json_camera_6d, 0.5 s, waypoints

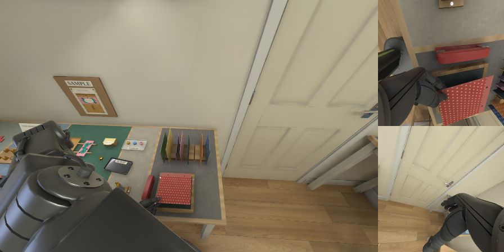R 527 136 139, 0 69 72, 54 -60 58, 81, tips 13 -10 103, 18 89 104, 3 90 105, -11 90 102, -24 88 86. L -130 321 631, 84 -23 48, 12 -79 -60, 0, tips 13 -35 103, 20 -42 106, 5 -43 105, -9 -36 47, -18 -35 43. Base. Head 33 46. Camera 738, 0 -69 -72
{"right": {"position": [0.527, 0.136, 0.139], "rotation": [-0.841, -0.391, 0.375, 0.542, -0.604, 0.585], "gripper": 0.081, "thumb": [0.013, -0.010, 0.103], "index": [0.018, 0.089, 0.104], "middle": [0.003, 0.090, 0.105], "ring": [-0.011, 0.090, 0.102], "little": [-0.024, 0.088, 0.086]}, "left": {"position": [-0.130, 0.321, 0.631], "rotation": [-0.522, -0.566, 0.638, 0.125, -0.791, -0.600], "gripper": 0.000, "thumb": [0.013, -0.035, 0.103], "index": [0.020, -0.042, 0.106], "middle": [0.005, -0.043, 0.105], "ring": [-0.009, -0.036, 0.047], "little": [-0.018, -0.035, 0.043]}, "base": [0.000, 0.000, 0.000], "head": [0.572, 0.802]}

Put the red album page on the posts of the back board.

{"right": {"position": [0.527, 0.136, 0.139], "rotation": [-0.841, -0.390, 0.375, 0.542, -0.605, 0.584], "gripper": 0.081, "thumb": [0.013, -0.010, 0.103], "index": [0.018, 0.089, 0.104], "middle": [0.003, 0.090, 0.105], "ring": [-0.011, 0.090, 0.102], "little": [-0.024, 0.088, 0.086]}, "left": {"position": [-0.130, 0.327, 0.638], "rotation": [-0.523, -0.523, 0.673, 0.136, -0.831, -0.540], "gripper": 0.000, "thumb": [0.019, -0.072, 0.077], "index": [0.012, -0.018, 0.091], "middle": [0.003, -0.023, 0.090], "ring": [-0.009, -0.036, 0.046], "little": [-0.018, -0.034, 0.043]}, "base": [0.000, 0.000, 0.000], "head": [0.572, 0.802]}
